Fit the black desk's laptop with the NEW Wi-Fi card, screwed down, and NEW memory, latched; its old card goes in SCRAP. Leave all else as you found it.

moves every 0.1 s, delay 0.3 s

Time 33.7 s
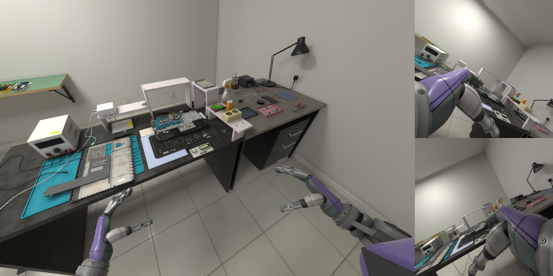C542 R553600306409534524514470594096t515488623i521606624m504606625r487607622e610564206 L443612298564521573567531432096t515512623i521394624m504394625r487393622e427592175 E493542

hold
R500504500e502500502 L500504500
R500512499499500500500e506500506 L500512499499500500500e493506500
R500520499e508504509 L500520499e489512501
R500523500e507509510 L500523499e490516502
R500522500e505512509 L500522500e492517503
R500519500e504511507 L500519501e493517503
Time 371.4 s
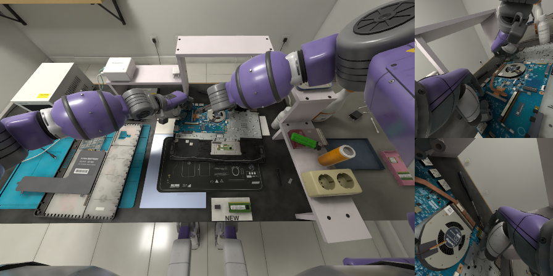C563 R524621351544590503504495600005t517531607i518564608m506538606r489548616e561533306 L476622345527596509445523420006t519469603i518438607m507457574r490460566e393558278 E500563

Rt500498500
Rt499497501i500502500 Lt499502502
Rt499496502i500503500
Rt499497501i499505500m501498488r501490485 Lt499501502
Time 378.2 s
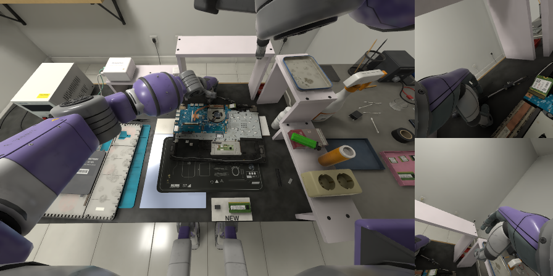C563 R526543331517591539535458584044t515518624i523578626m506576626r490540566e584496290 L504627373520597511463518409017t517476606i517430607m506457574r490460566e432565297 E500563

Rm500499500
Rt501511497i499492498m500493498r500500498 Lt500497501i500505500
Rt500503499i500498499m500498499r500500499
Rt500500501i500501500m500501500 Li500505500
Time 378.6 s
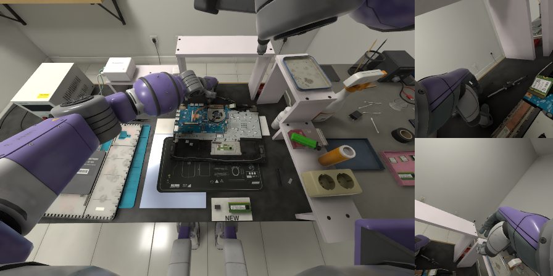C563 R526543331517591539535458584024t515527624i523567626m506566626r490540566e584496290 L504627373520597511463517409017t517476606i517430607m506457574r490460566e432565297 E500563

Rm500503501r500500501 Lt501497500i501505500
Rt500498501 Lt501497500i501505500
Lt501497501i501505500
Lt500496501i500505500
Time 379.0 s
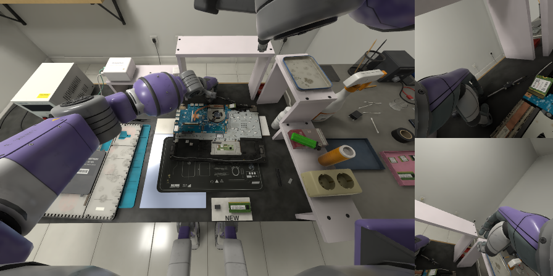C563 R526543331517591539535458584017t515531624i523563625m506563625r490540565e584496290 L505627373520598511463517409013t517474606i517435608m506457574r490460566e432565297 E500563

Lt500496501i500505500
Lt500496500i500505500
Lt500496500i501505500
Lt500496501i501505500
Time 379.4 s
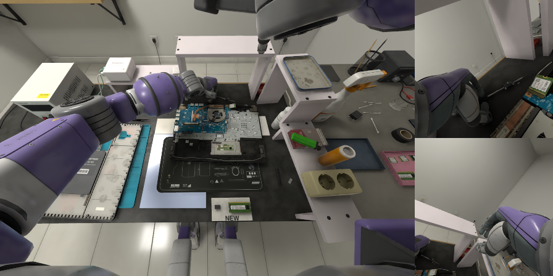C563 R526543331517591539535458584021t515529625i523564625m506565625r490540566e584496290 L504627373520598511463517409007t518471606i518441608m506457574r490460566e432565297 E500563

Li500501500
Lt501490495i502510493m500500499r500500499
Lt502480487i504519484m500500497r500500497
Lt504473480i506525477
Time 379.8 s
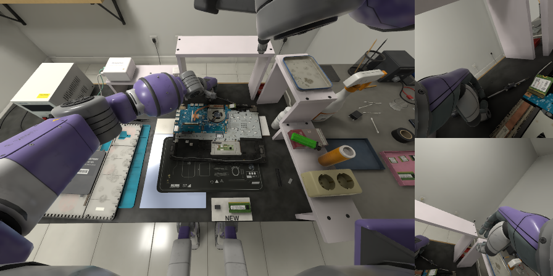C563 R526543331517591539535458584021t515529625i523564625m506565625r490540566e584496290 L505627373520597511463517409000t518467606i519446608m507457574r490460566e432566297 E500563

Lt504474482m500500497r500500497
L499498500t504473482i506526477m500500497r500500497
L499494500t504474482m500500497
L500487500t504474481m500500497r500500497
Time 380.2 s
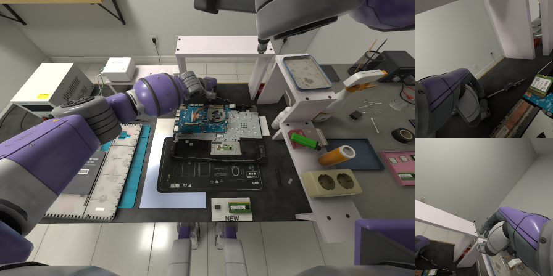C563 R526543331517591539535458584021t515529625i523564625m506565625r490540566e584496290 L504628373520597511463518409000t518464605i519447608m507457571r490460564e432566296 E500563

L500479498501500501500i507527475m500500497
L497475489504499503500m500500497r500499497
L493473474509498506500
L491473466514499509500m500499498r500499498
